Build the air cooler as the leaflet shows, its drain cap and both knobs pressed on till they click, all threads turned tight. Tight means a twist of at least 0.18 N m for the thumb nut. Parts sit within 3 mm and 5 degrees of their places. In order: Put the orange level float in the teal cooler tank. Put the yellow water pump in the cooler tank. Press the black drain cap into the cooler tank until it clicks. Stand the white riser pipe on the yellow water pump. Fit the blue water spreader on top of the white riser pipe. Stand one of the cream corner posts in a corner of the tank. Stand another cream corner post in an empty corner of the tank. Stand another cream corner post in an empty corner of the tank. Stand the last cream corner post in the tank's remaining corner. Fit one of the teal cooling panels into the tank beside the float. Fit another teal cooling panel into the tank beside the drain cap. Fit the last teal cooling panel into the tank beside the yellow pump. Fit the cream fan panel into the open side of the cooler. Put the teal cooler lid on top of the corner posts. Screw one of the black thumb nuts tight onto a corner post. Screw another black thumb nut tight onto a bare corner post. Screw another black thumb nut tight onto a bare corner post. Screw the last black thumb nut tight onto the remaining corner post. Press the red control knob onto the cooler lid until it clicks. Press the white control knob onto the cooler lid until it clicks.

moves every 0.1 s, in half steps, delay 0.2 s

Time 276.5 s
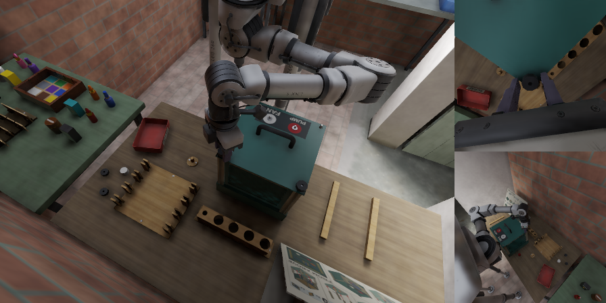C558 R499629329500600499544499410038e584587355

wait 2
R500502500500454500500
R500502500500410500500
R501500501500390500500
R501500501500388500500
R500500500500386500500
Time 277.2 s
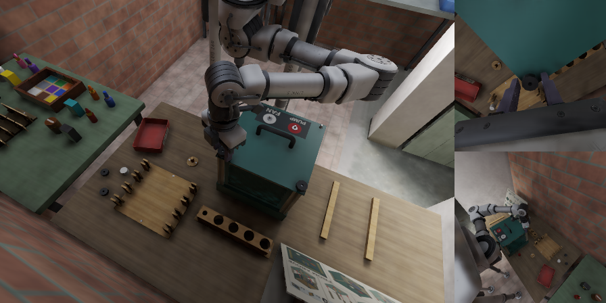C558 R499629329500600499576500435038e585584356

R500500500500386500500
R500500500500386500500
R500500500500388500500
R500500500500388500500e495458510
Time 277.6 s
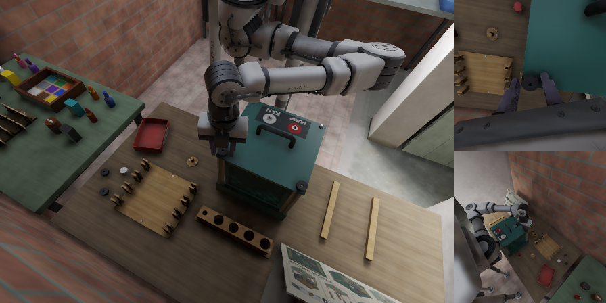C558 R499629329500600499599500511038e585577358

R500500500500386500500
R500500500500386500500
R500500500500388500500
R500500500499388501500
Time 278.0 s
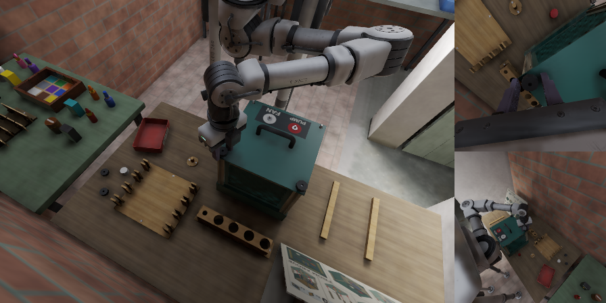C558 R499630329500600499560500580038e584568360

R500498500499386501500
R500500500500386500500e500492503
R500500500500388500500
R500500500500388500500e503512497
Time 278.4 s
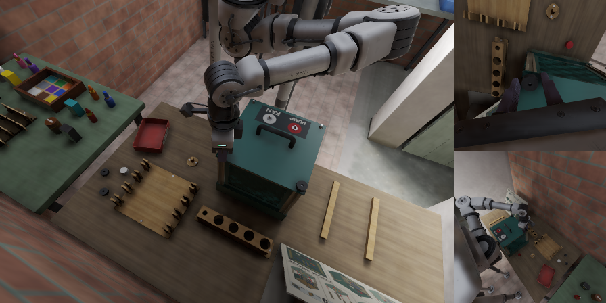C558 R499629329500600499483501598038e583562362

R501500501500388500500e500504500
R499500501500388500500e503508497
R500500500500386500500e500500500
R500500500500386500500e499496501
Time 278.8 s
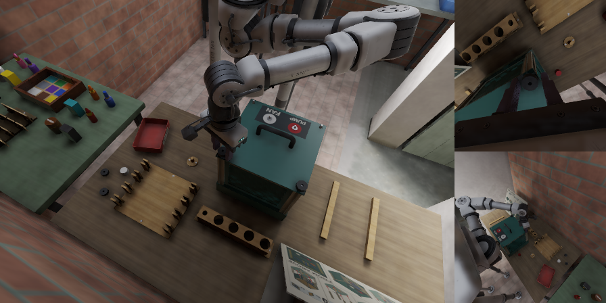C558 R499629329500600499417500556038e583562362

R500500500500386500500e501506499
R500500500500388500500
R500500500500394500484e500508497
R500500500500432500500e503518494
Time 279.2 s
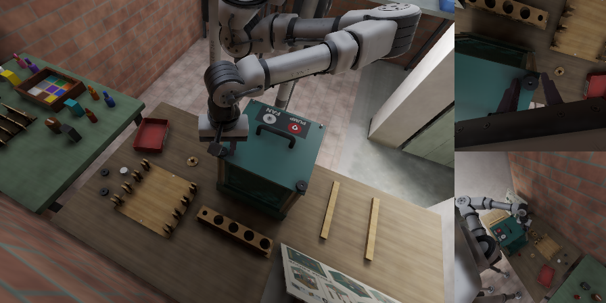C558 R499629329500600500403500477038e583562362

R500500500500474500500
hold
R500500500
hold
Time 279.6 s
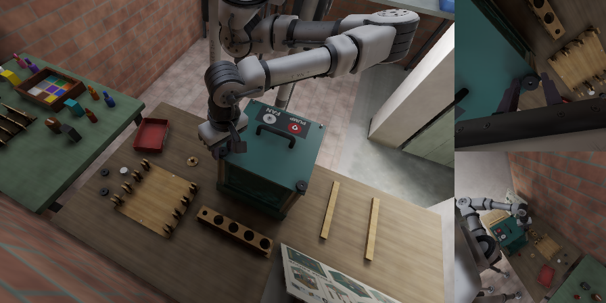C558 R499629329500600500419500441032e584564362

hold
R500500500500500500492
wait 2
R500500500500548500500
R500500500500598500500
R500500500500622500500
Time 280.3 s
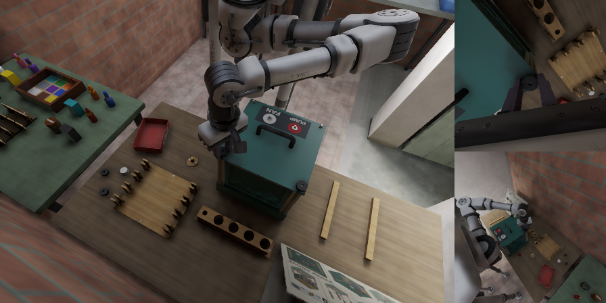C558 R499629329500600499413499451027e584565361

R500500500500622500500
R500500500500622500500e502544487
R500500500500624500500
R500500500500624500500
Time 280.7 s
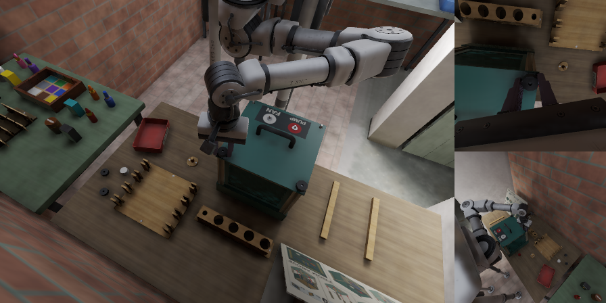C558 R499629329500600500406500535027e585574359

R500500500500624500500
R500500500500624500500
R500500500500624500500
R500500500500622500500e499502499
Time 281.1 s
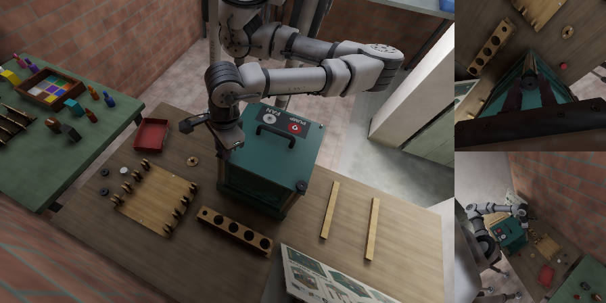C558 R499630329500600500469500595027e585582357

R500500500500622500500
R500500500500624500500
R499500501500624500500e501496501
R499500501500624500500e500484503
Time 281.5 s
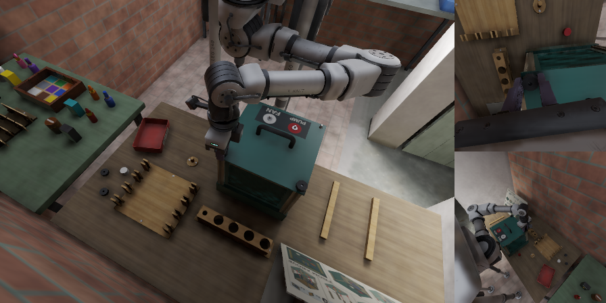C558 R499630329500600499563500578027e585585356

R499500501500624500500
R500498500500624500500e500502500
R500498500500624500500e503494503
R500498500500624500500
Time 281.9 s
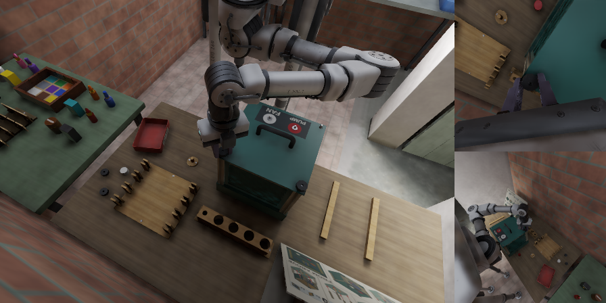C558 R499630329500600499599500511027e585584356

R500498500500620500500
R500500500500474500500
R500500500500426500500
hold
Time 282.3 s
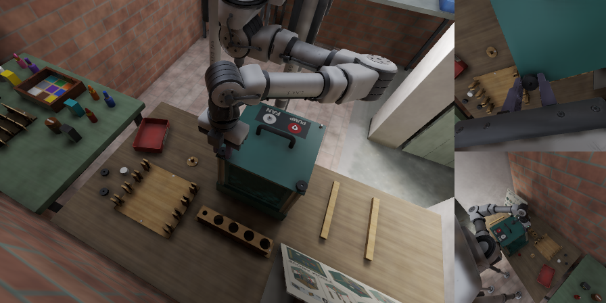C558 R499630329500600499590500456025e585585356

hold
hold
R500500500500544500500
R500500500500582500500
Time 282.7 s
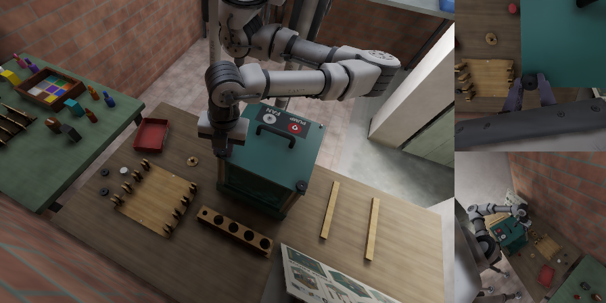C558 R499629329500600499598500479025e585584357

R500500500500566500500
R500500500500528500500
hold
hold
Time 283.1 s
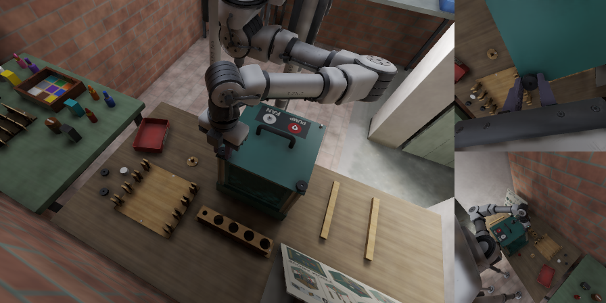C558 R499630329500600499582500443025e585587356

R500500500500502500513
hold
hold
hold
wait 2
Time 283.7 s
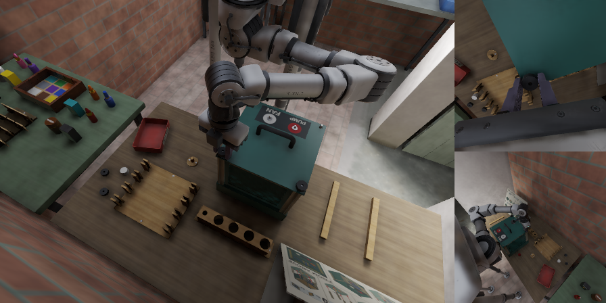C558 R499630329500600499582500443038e585587356

R500498500
R500482500500496500500e500464506
R500462500500488500500e500436511
R497446500500478500500e495430510
R492444500500468500506e491446502
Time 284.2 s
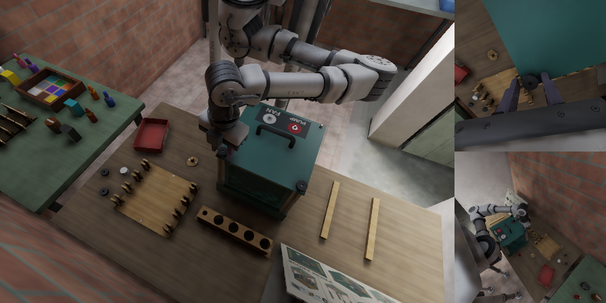C558 R499627329500600499583500444038e585580357

R475462499500462500500
R458488498500462500500
R434512499500458500500
R415526496500450500500
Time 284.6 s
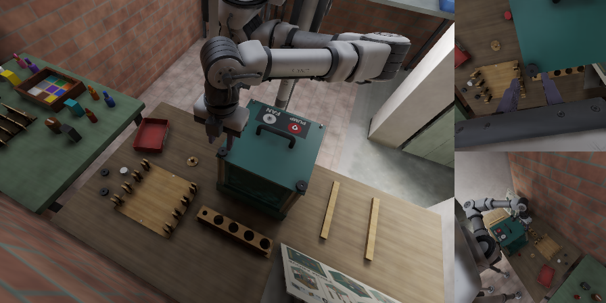C558 R495618329500600499594500465038e580571354

R401534496500446500500
R398536496500444500500
R398536496500442500500
R398536496500442503500
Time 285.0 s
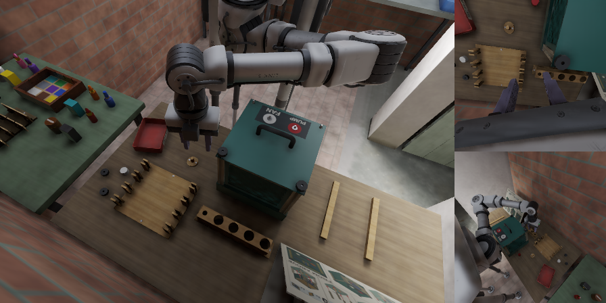C558 R477623328500600499600500500044e564564341

R395536495500444503500
R395536495499444501500
R395536495499442501500
R398536496499442501500
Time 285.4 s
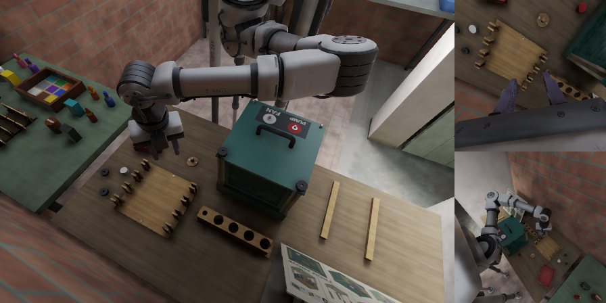C558 R456631327500600500592500540044e543562330

R398536496500444500500
R397536494500444500500
R395538495499442501500
R398538496499442501500
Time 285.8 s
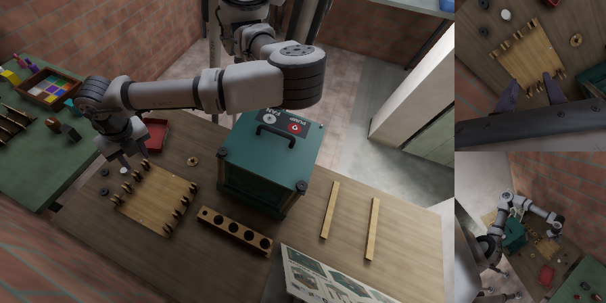C558 R434638326500600500568500573044e520564324

R402540497499444501500
R410544496499444501500
R420552495499442501500
R431560496500442503500
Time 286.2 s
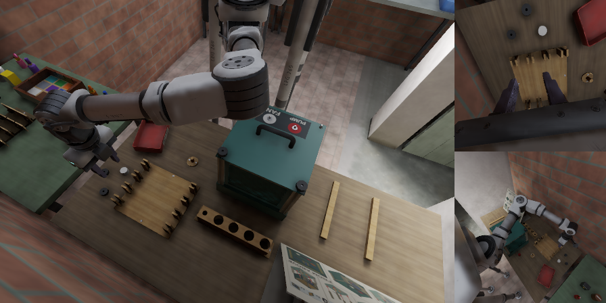C558 R413646325500600499533501594044e499569323

R445570496501442501500
R458578498500444500500
R472584499500446500500
R482582498499450501500
